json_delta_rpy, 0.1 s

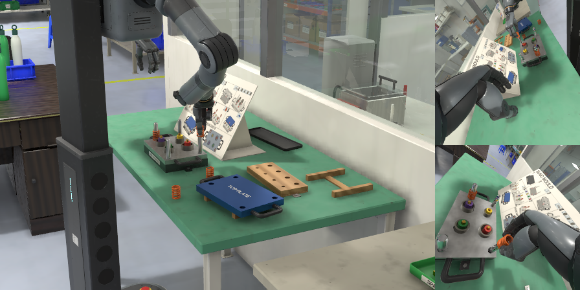R 287 -85 138, 1 3 -100, 60 80 3, 19, tips 17 29 123, 25 65 125, 6 64 124, -14 43 56. L 358 423 254, -1 1 -100, -25 97 1, 43, tips 17 -17 124, 26 -76 125, 6 -76 125, -13 -40 66. Base. Camera -883 -1887 828, 54 78 -33, 82 -57 -1

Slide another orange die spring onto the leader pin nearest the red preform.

{"right": {"position": {"x": 0.1, "y": 0.0, "z": -7.0}, "grip": 0.04}}
